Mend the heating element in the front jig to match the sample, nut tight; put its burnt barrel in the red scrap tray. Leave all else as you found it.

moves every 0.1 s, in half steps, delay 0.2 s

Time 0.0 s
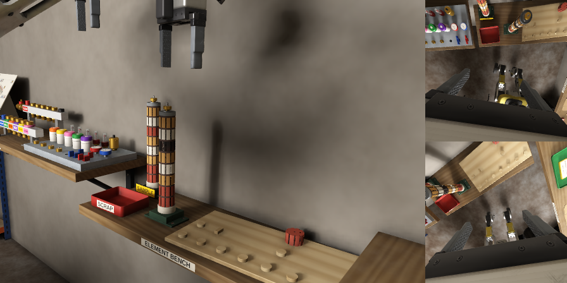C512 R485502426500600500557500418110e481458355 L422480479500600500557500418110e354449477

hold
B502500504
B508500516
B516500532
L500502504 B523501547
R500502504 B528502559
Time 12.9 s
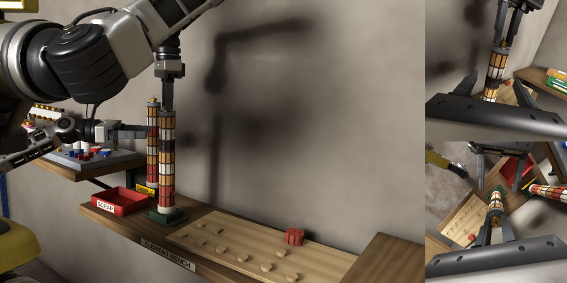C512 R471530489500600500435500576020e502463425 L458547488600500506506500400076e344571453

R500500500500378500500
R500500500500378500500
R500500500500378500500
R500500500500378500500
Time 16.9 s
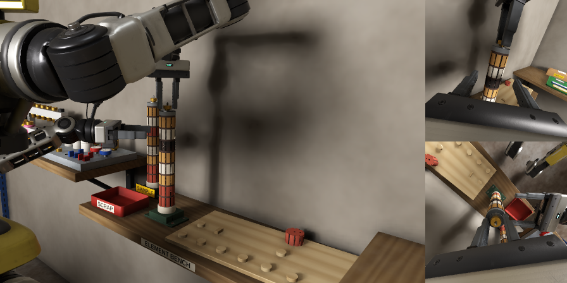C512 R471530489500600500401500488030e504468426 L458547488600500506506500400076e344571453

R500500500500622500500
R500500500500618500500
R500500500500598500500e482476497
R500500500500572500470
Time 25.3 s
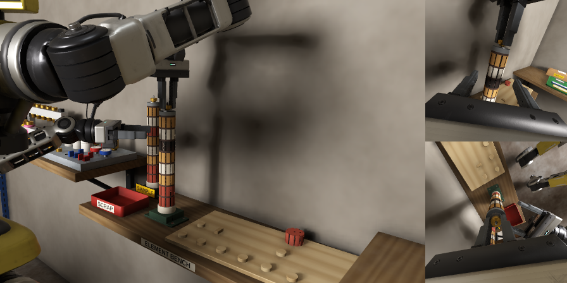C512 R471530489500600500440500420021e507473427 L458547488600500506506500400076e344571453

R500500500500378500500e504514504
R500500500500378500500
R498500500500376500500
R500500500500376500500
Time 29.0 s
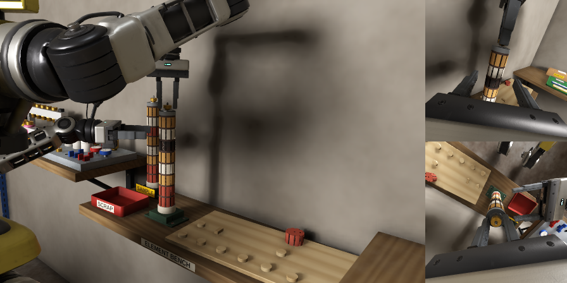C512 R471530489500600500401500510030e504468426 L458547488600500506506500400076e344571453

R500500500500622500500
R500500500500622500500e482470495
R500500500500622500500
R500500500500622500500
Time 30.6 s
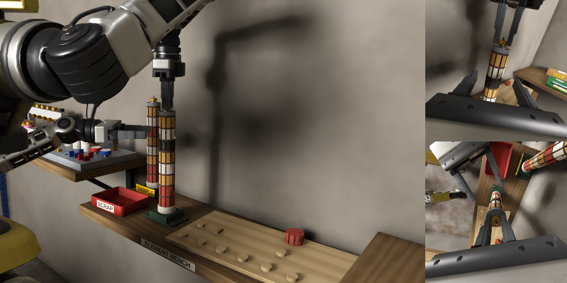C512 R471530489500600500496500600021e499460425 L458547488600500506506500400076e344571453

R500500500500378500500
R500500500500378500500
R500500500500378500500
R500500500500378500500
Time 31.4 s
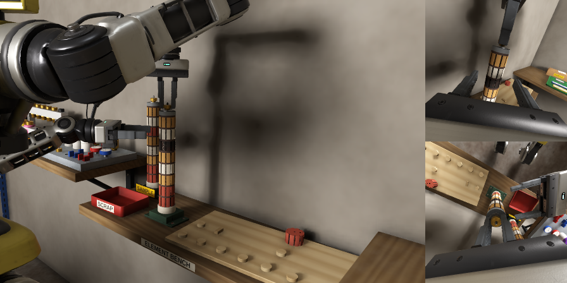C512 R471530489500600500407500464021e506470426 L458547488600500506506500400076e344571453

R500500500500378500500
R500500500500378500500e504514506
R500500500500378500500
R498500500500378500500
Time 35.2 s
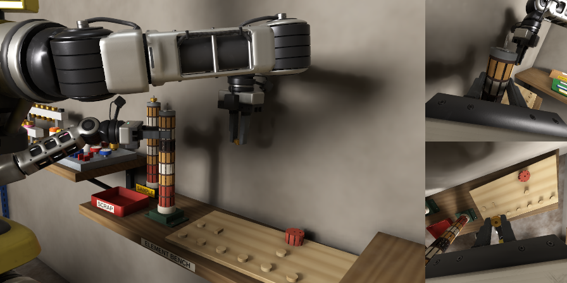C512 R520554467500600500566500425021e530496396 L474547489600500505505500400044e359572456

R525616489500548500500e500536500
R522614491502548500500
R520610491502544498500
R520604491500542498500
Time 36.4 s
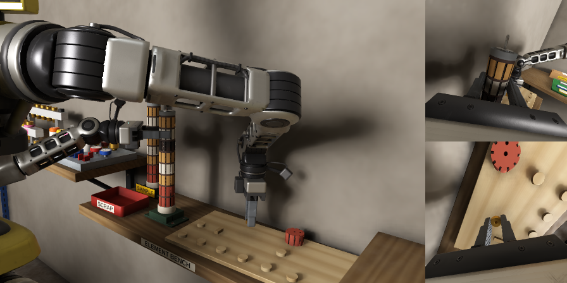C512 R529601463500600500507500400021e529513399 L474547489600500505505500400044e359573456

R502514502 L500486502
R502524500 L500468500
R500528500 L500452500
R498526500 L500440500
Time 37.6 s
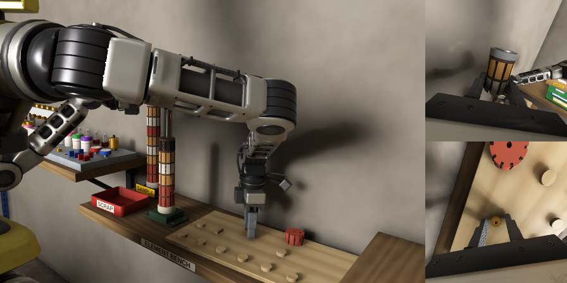C512 R530608463500600500507500400038e527516401 L473520490600500506506500400044e371569463

R464442498505490488536 L456484540500492500500e479496511
R446436500507486482500 L450488546500490498500
R432436499509480478500 L448492546500490500500
R424436498509478478500 L448494548500490500500
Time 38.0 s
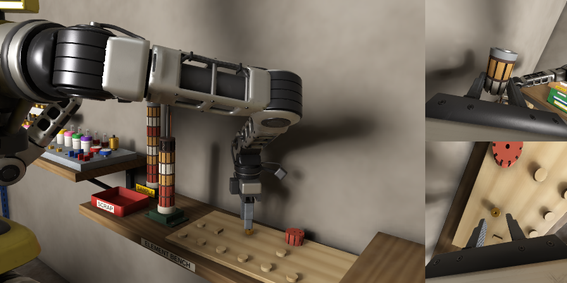C512 R524598463506600503512502401072e530510397 L465515497599500511511500401044e367568466

R422434498509478476500 L448492548500488500500
R420436498509478476500 L448492548500488500500
R420436500509476476500 L448492546500490500500e472496507
R422436500509476476500 L448494548500490500500
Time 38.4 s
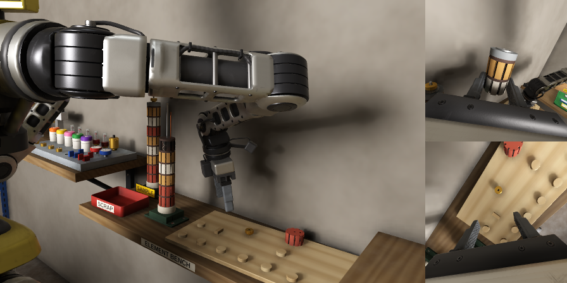C512 R508584463522597512529506404074e530504398 L454514507598500519519500402044e359566469

R422434500509478476500e482468553 L450494548500490500500
R420434500509478476500 L450492548500490498500
R422434502509478476500 L448492546500490498500
R424434506509478478500 L452492542500490500500
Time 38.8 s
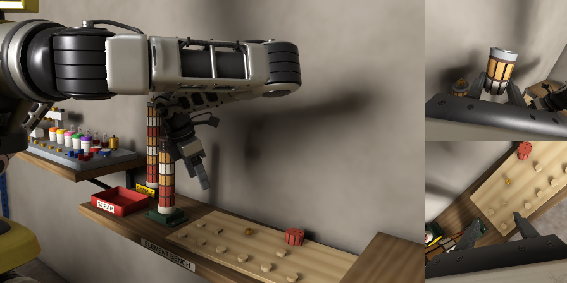C512 R491570463535590524545506411074e526498409 L443512517597500526526500403044e353565470

R425436513509480478500 L458494538500490500500
R433434527507482482500 L469496529
R440434545507486484500 L479498519500496500500
R447436558505488488500e440444551 L492496508
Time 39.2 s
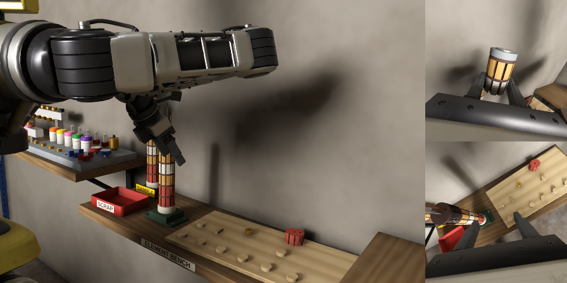C512 R475555465545581537560504420074e515491424 L433511526595500532532500405044e347564471

R453440562504488490500e438434539
R471460559504492492500 L500498500
R490488550502494494500
R512520543
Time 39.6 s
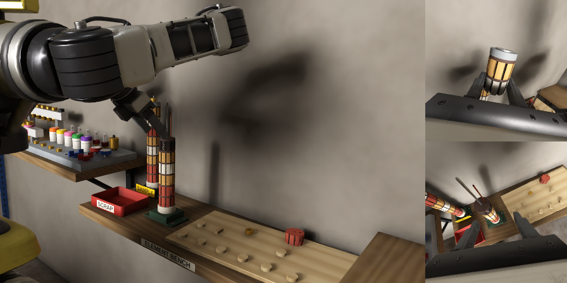C512 R464542478549575544567501426074e503480433 L431511527594500533533500406044e347563472

R526542537502498498500
R534552534
R535550530
R527538521
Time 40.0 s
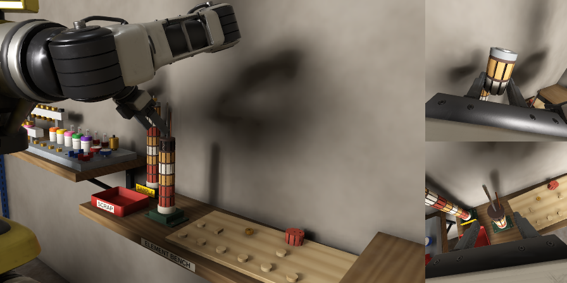C512 R467547486549574546568500427074e504484435 L431511527594500533533500406044e347563472

R517524515
R508512506
hold
hold
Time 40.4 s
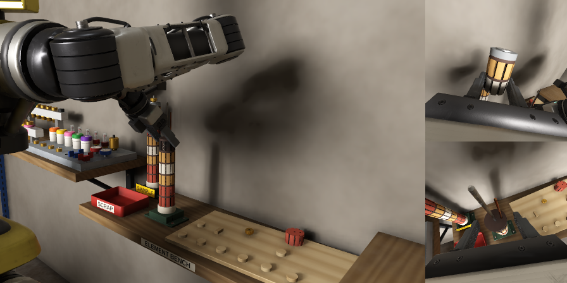C512 R472555490549574546568500427074e505488434 L431511527594500533533500406044e347563472

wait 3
R500500500
R500500500500500500460
R500500500500500500460
R498500500500500500460
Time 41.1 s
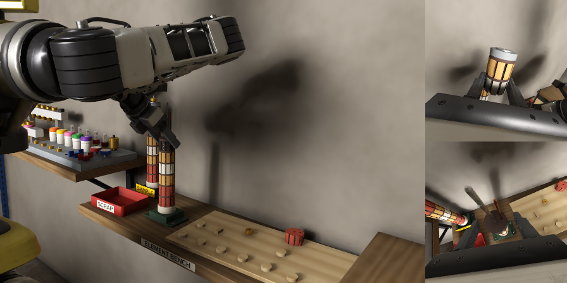C512 R472555490549574546568500427071e505488434 L431511527594500533533500406044e347563472

R498500500500500500490
R500498500500500500490
R500490500500500500490
R500476500
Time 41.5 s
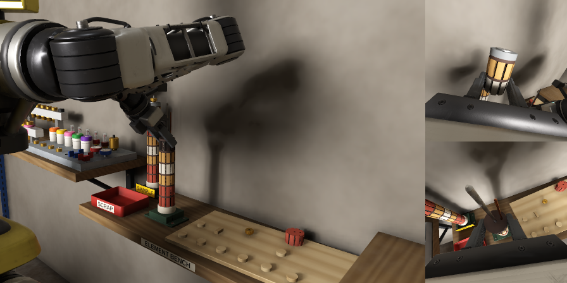C512 R472555490549574546568500427045e505488434 L431511527594500533533500406044e347563472

R500454500
R500436500
R500426500
R500424500
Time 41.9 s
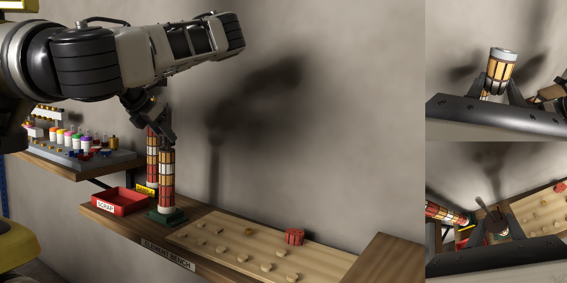C512 R472548490549574546568500427045e506483432 L431511527594500533533500406044e347563472

R500422500
R500422500
R500422500
R496426502
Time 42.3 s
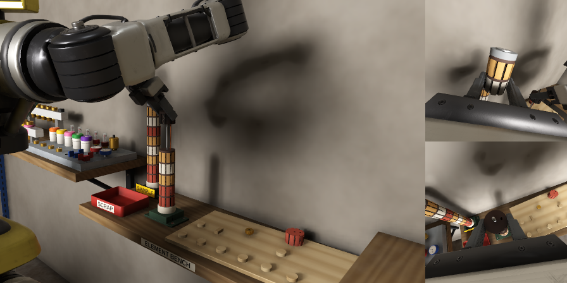C512 R472530490549574546568500427045e506475429 L431511527594500533533500406044e347563472

R482444509500496500500
R463466516500490500500
R443492527500486500500
R428510537500484500500
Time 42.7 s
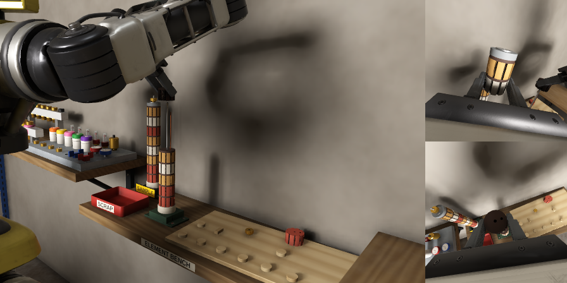C512 R470518492548574547570500428045e503469428 L431511527594500533533500406044e347563472

R422524538500482500500
R424532537500480500500
R439550529500478500500
R453572522502480500500
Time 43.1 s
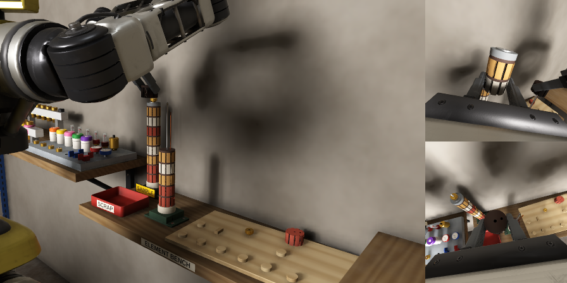C512 R454521499542575552578500437045e493471437 L431511528594500533533500406044e347563472

R467592517502480500500
R473602513500480500500
R478606509500478500500
R478606509500480502500
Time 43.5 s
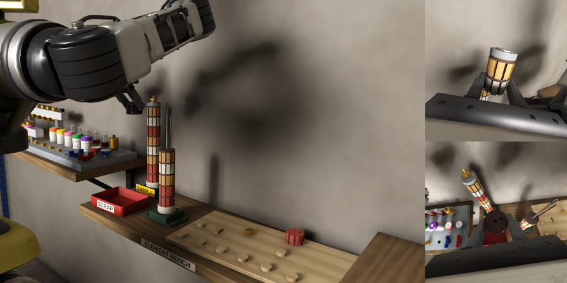C512 R445537504534574558586500450045e489481442 L431511527594500533533500406044e347563472

R478606509500480502500
R478606509500480500500
R480606509500480500500
R478604509500480500500
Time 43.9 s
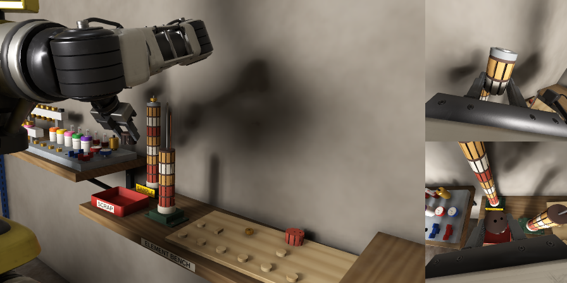C512 R440560506525574562593500463045e488493446 L431511527594500533533500406044e347563472

R480602509500480500500
R480596507500482500500
R486574505500486500500
R490548504500490500500
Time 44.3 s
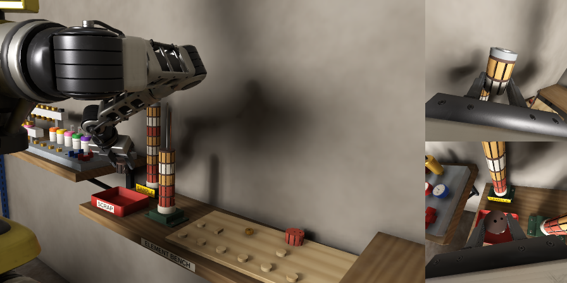C512 R436583508515574565597500477045e484507448 L431511527594500533533500406044e347563472

R496522502
R498506500
hold
hold
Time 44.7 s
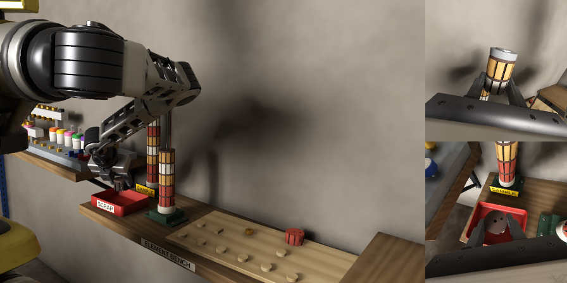C512 R434592509512574566599500483045e482511448 L431511527594500533533500406044e347563472

R500508500
R500520500
R498538500
R498550498
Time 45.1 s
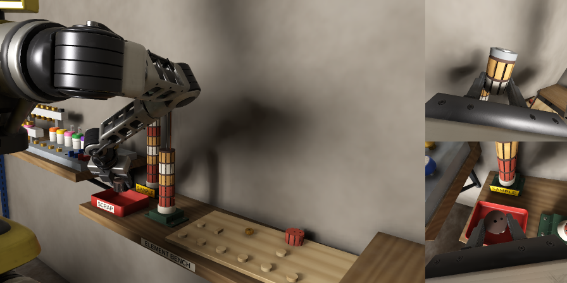C512 R434594509512575566599500483045e482513448 L431511527594500533533500406044e347563472

R498550498
R500540498
R498526500
R498514500500500500519
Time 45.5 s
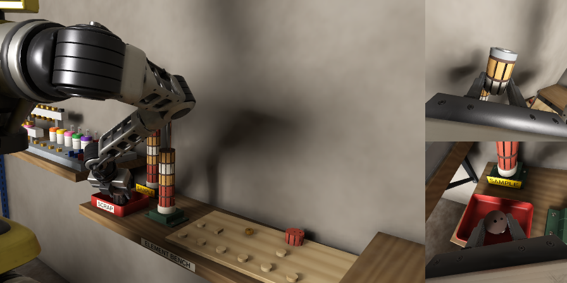C512 R433605508512574566599500483045e479520447 L431511527594500533533500406044e347563472

R500506500
hold
hold
hold
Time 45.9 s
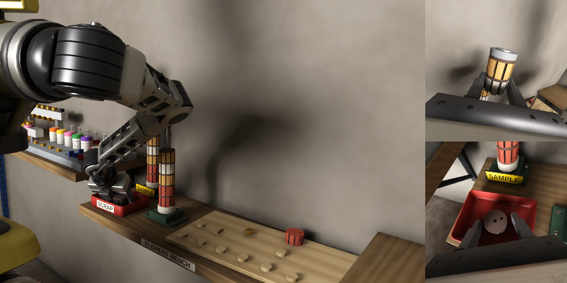C512 R433606508512574566599500483064e478522447 L431511527594500533533500406044e347563472

R500498498494504502500
R500498498486508505500
R500496498473514511500
R500494496463520514500
R498490494457524516500
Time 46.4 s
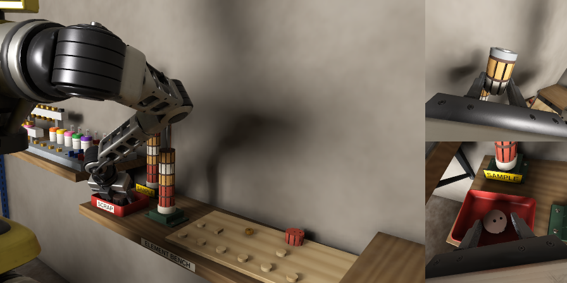C512 R433606508512579560598501479064e478520447 L431511527594500533533500406044e347563472

R496490494455524516500
R496490494457524516500
R496492492459524516500
R496492492465518512500
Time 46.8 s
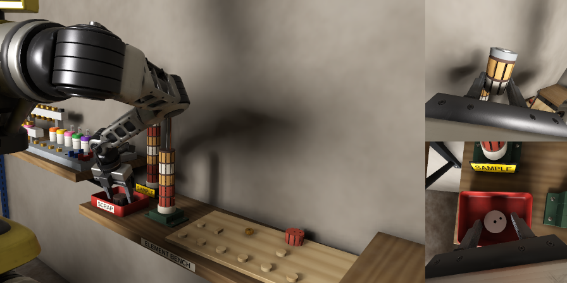C512 R433604507510596527591502460064e475519449 L431511527594500533533500406044e347563472

R496494494476512509500
R498496496488506505500
R498500498
hold
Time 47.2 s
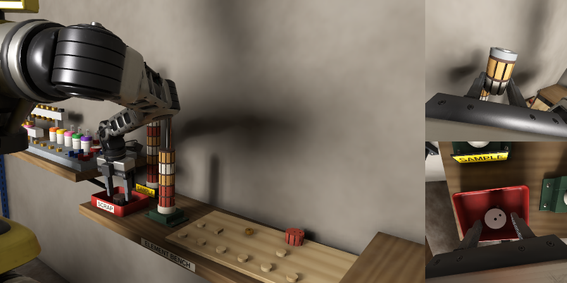C512 R432603506505600508587500451064e471521449 L431511527594500533533500406044e347563472

hold
R502500502
R502502502500502500460
R500502502500502500460
R500500500500502500460
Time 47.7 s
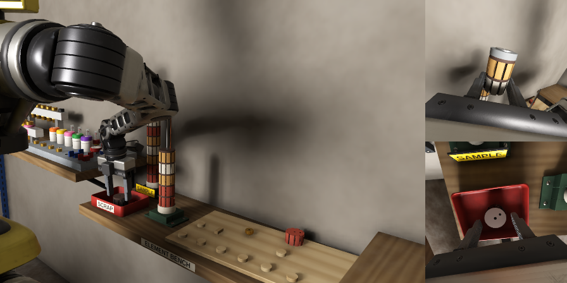C512 R432603506504600507587500451063e471521449 L431511527594500533533500406044e347563472

R500500500502500500490
R500498500502500500490
R500492500500500500490
R502484498
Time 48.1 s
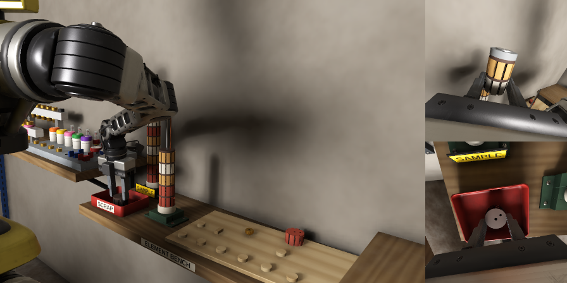C512 R432603506504600508586500450043e471521449 L431511527594500533533500406044e347563472

R504474490500496500500
R507468478500492500500
R518472453500484500500
R527480427500474500500
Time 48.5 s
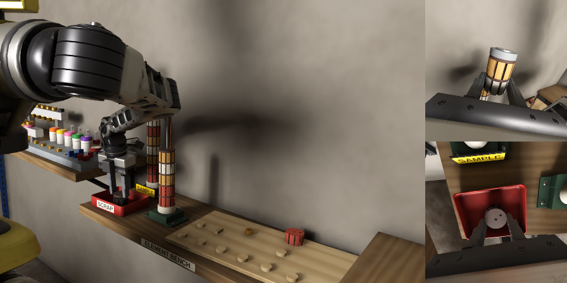C512 R433599505504600508587500451043e475517449 L431511527594500533533500406044e347563472

R536490406498468500500
R541494396498464500500
R551498396498464500500
R561500403500466500500
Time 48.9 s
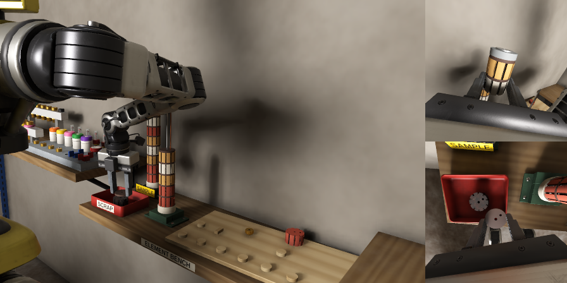C512 R439595489502600509595500469043e493511443 L431511527594500533533500406044e347563472

R574500411498470500500
R586500422498474500500
R595498434498482500500
R600494449500490498500
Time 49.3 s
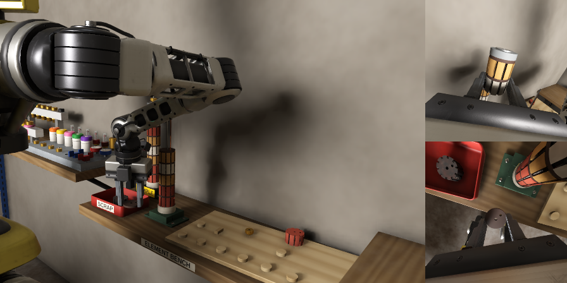C512 R453595469500600509600501493043e511506430 L431511527594500533533500406044e347563472

R606490465500504498500
R609488477498516500500
R613484485498524500500
R613482491500528500500e529480427
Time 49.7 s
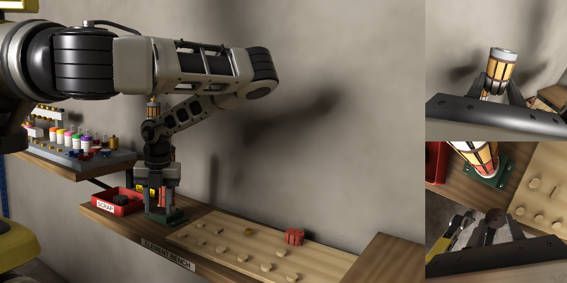C512 R478593459500600509600500494043e524502412 L431511527594500533533500406044e347563472

R614482493500528498500e523482433
R612482493500528498500e517488441
R613482491500530500500e512490447
R615482491500530500500
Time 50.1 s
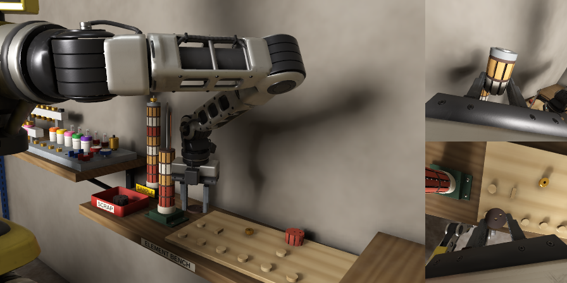C512 R500590458502600508597500476043e530498397 L431511527594500533533500406044e347564472

R614482493500528500500
R612482493500528498500
R612482493500528498500
R613482491500528500500
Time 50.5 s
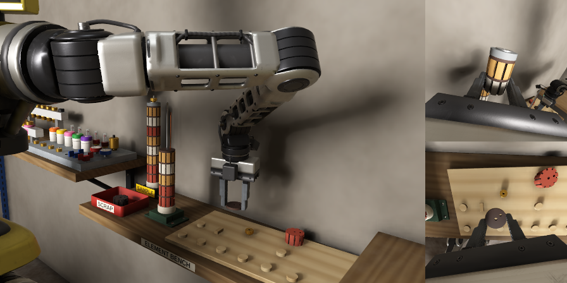C512 R524586456503600508590501456043e532498388 L431511527594500533533500406044e347564472

R607482491500528500500
R596484492500526498500
R574488495500518498500e499498512
R548492498500512500500
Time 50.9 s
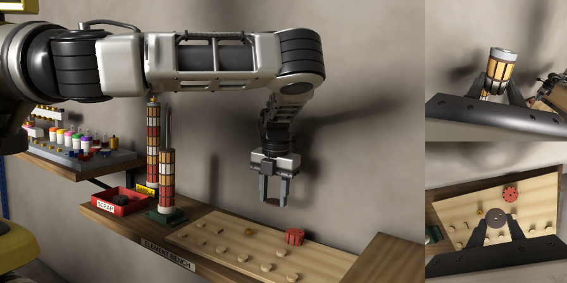C512 R547582454505600507579501438043e532499386 L431511527594500533533500406044e347564472

R524496499
hold
hold
hold
